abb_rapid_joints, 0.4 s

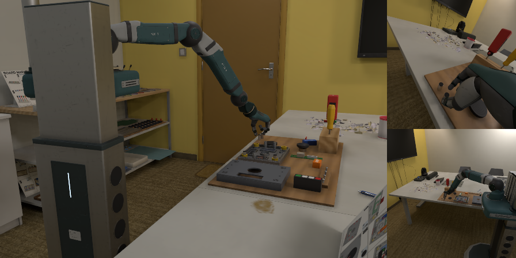R joints 42 80 65 -9 31, 622 -459 45, 34 10 -93, 41 -91 5, 12, tips 15 27 124, 15 66 126, 6 43 74. Torso joints 737. Base. Camera -902 -705 416, 91 35 -22, 36 -93 -1
MoveAbsJ [41.6,79.7,64.5,-8.5,30.6], vmax, fine, tool0;
g_MoveTo 12.1;
Set_thumb [14.6,27.5,124.5];
Set_index [15.2,66.0,125.5];
Set_middle [6.2,43.2,74.0];
Set_torso [737.1];
Set_base [0.0,0.0,0.0];

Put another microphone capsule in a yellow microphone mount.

MoveAbsJ [41.6,81.9,62.5,-8.8,30.6], vmax, fine, tool0;
g_MoveTo 12.2;
Set_thumb [14.8,27.3,124.5];
Set_index [15.1,66.5,125.5];
Set_middle [6.1,43.1,74.0];
